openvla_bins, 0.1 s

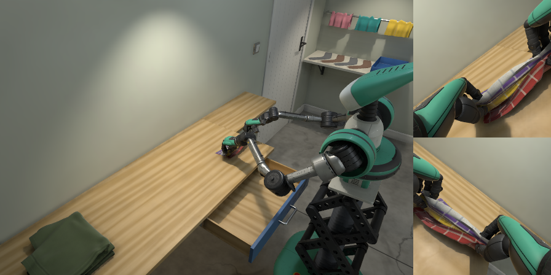R 251 -12 1828, -18 82 54, -84 -41 35, 1, tips 16 36 125, 20 53 126, 4 52 125, -13 48 123, -27 49 109. L 134 75 1727, -8 71 70, 71 53 -46, 2, tips 13 -39 124, 22 -52 126, 4 -59 123, -12 -50 122, -28 -52 110. Base. Camera 1924, 1 -83 -56

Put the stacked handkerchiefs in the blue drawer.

127 125 125 127 126 128 0 128 128 128 128 128 128 128 128 128 128 128 128 128 128 128 128 129 128 132 128 131 0 128 128 128 128 128 128 128 128 128 128 128 128 128 128 128 128 128 128
